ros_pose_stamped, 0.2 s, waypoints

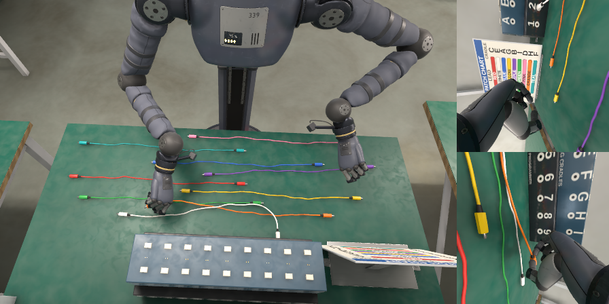R 490 -274 849, 27 -64 -72, 91 42 -4, 2, tips 17 36 106, 18 59 108, 6 45 62, -10 43 55, -22 42 50. L 384 388 910, 19 67 -72, -96 28 0, 9, tips 18 -30 106, 18 -65 108, 6 -43 74, -10 -40 66, -22 -39 60. Base. Camera 791 -37 1760, -49 1 -87, -2 100 2
right_pose: {position: {x: 0.4898, y: -0.2744, z: 0.8485}, orientation: {x: 0.494, y: 0.786, z: -0.214, w: 0.304}}
right_gripper: {position: 0.0016}
right_thumb: {thumb_x: 0.0174, thumb_y: 0.0356, thumb_z: 0.1064}
right_index: {index_x: 0.0181, index_y: 0.0591, index_z: 0.1080}
right_middle: {middle_x: 0.0063, middle_y: 0.0455, middle_z: 0.0618}
right_ring: {ring_x: -0.0100, ring_y: 0.0433, ring_z: 0.0551}
right_little: {little_x: -0.0221, little_y: 0.0422, little_z: 0.0501}
left_pose: {position: {x: 0.3842, y: 0.3877, z: 0.9101}, orientation: {x: -0.558, y: 0.741, z: 0.225, w: 0.299}}
left_gripper: {position: 0.0095}
left_thumb: {thumb_x: 0.0177, thumb_y: -0.0295, thumb_z: 0.1064}
left_index: {index_x: 0.0177, index_y: -0.0647, index_z: 0.1079}
left_middle: {middle_x: 0.0065, middle_y: -0.0434, middle_z: 0.0737}
left_ring: {ring_x: -0.0096, ring_y: -0.0403, ring_z: 0.0661}
left_little: {little_x: -0.0216, little_y: -0.0388, little_z: 0.0596}
base: {forward: 0.0000, left: 0.0000, turn_left: 0.000}

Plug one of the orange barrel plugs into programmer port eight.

right_pose: {position: {x: 0.4917, y: -0.2687, z: 0.8609}, orientation: {x: 0.429, y: 0.826, z: -0.183, w: 0.318}}
right_gripper: {position: 0.0000}
right_thumb: {thumb_x: 0.0189, thumb_y: 0.0476, thumb_z: 0.0999}
right_index: {index_x: 0.0203, index_y: 0.0478, index_z: 0.1016}
right_middle: {middle_x: 0.0063, middle_y: 0.0454, middle_z: 0.0618}
right_ring: {ring_x: -0.0102, ring_y: 0.0431, ring_z: 0.0550}
right_little: {little_x: -0.0217, little_y: 0.0422, little_z: 0.0501}
left_pose: {position: {x: 0.3843, y: 0.3877, z: 0.9098}, orientation: {x: -0.558, y: 0.741, z: 0.225, w: 0.299}}
left_gripper: {position: 0.0099}
left_thumb: {thumb_x: 0.0176, thumb_y: -0.0294, thumb_z: 0.1064}
left_index: {index_x: 0.0177, index_y: -0.0646, index_z: 0.1079}
left_middle: {middle_x: 0.0065, middle_y: -0.0436, middle_z: 0.0732}
left_ring: {ring_x: -0.0096, ring_y: -0.0404, ring_z: 0.0660}
left_little: {little_x: -0.0215, little_y: -0.0388, little_z: 0.0597}
